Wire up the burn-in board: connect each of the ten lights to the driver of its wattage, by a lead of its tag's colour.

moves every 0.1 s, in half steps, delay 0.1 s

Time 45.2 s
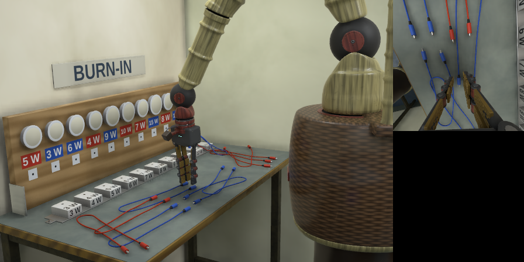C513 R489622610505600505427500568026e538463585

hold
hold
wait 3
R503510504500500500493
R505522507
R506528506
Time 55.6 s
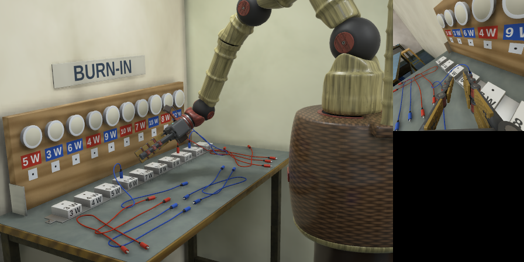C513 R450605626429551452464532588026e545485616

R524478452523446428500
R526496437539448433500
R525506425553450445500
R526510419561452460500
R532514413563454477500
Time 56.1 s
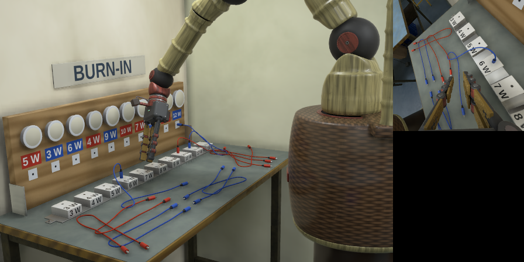C513 R457604610495592460444530577026e528466600

R536522410559456489500
R538528409553456499500
R535538414542460502500
R534548421530468503500
R529554438520480502500
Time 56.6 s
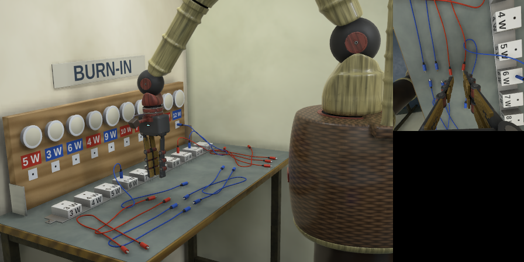C513 R466611590504600499422504562026e527458578

R519550460509492500500
R511538483
R505520496
R504506500
hold
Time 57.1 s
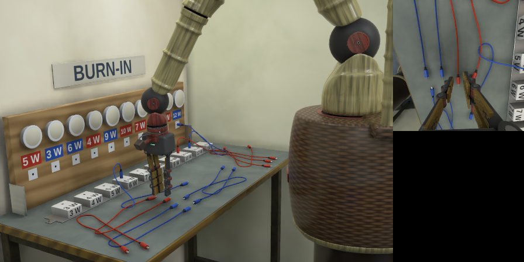C513 R469621583504600506418500558026e524464570

hold
hold
R502498501
hold
hold
R503498504
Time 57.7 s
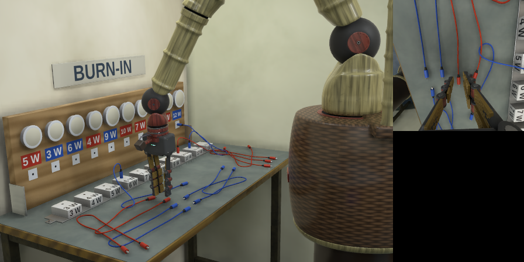C513 R469622583504600506418500558026e524464570

hold
R503498504
hold
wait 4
R503510504500500500493
R503522506
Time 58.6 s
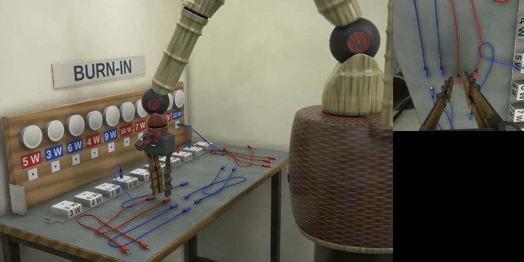C513 R469622583504600506418500558026e524464570

R504530505
R503526504
R504518502
R502508501
R502500501
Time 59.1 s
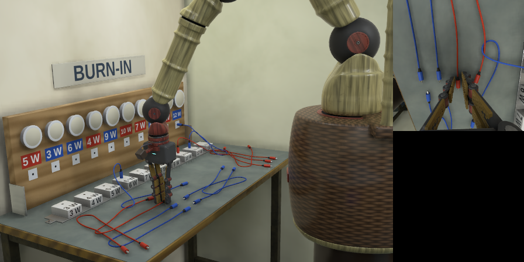C513 R469629584504600506418500558019e521469571

hold
hold
R502500501500500500481
hold
R502502501
hold
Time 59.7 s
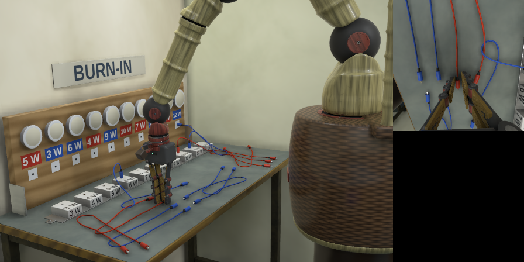C513 R469629584504600506418500558017e521469571

hold
hold
hold
hold
hold
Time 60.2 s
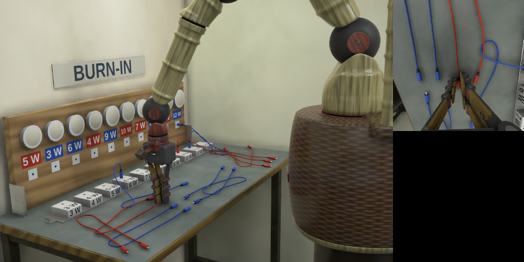C513 R469629584503600506418499558010e521470571

hold
R504484500
R502464501
R494430503496504500500
R490408506489508499500
